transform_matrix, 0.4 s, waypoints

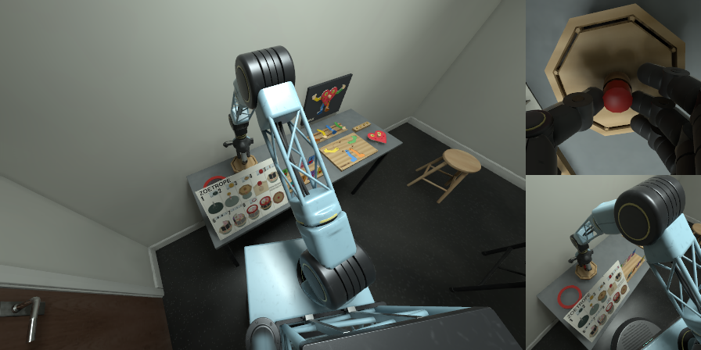R 742 204 106, -2 -2 -100, 100 4 -2, 22, tips 0 -20 176, 30 32 178, 0 25 177, -30 31 178. Camera 12 193 917, 59 -8 -80, -14 -99 0
matrix: -0.045 0.999 -0.023 0.742 0.999 0.045 -0.016 0.204 -0.015 -0.024 -1.000 0.106; gripper: 0.022; thumb: 0.000 -0.020 0.176; index: 0.030 0.032 0.178; middle: 0.000 0.025 0.177; ring: -0.030 0.031 0.178

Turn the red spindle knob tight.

matrix: 0.740 0.672 -0.017 0.743 0.672 -0.740 0.002 0.208 -0.011 -0.012 -1.000 0.109; gripper: 0.007; thumb: 0.000 0.003 0.165; index: 0.030 0.031 0.178; middle: 0.000 0.005 0.171
